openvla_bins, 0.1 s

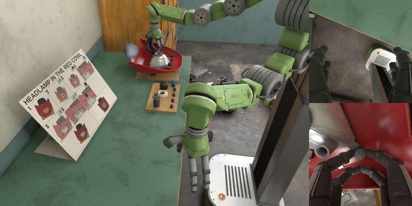R 1 -336 1536, 1 79 61, -85 -31 42, 18, tips 18 -17 146, 18 17 146, -18 5 142, -18 -5 142. L 114 193 735, 2 79 61, -20 -60 78, 126, tips 18 74 147, 18 -74 147, -18 -74 147, -18 74 147. Base. Camera 730, -2 -79 -61

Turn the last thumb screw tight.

128 128 128 128 128 128 39 128 128 128 128 129 127 128 129 128 128 127 128 128 128 128 128 128 128 255 128 128 128 128 128 128 128 128 128 128 128 128 128 128 128
